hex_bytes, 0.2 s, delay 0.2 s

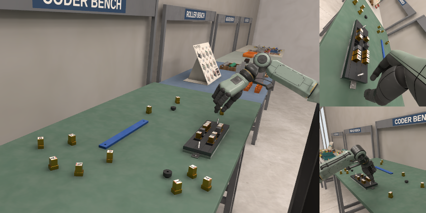R 302 384 1226, -29 93 24, -77 -7 -64, 14, tips 20 33 149, 20 80 150, 8 52 90, -13 48 80. Base. Camera 1323, 3 31 95, 100 -9 0

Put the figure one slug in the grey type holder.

74962F8346EB7535E7E00800800800800800800800800800800800800800800800
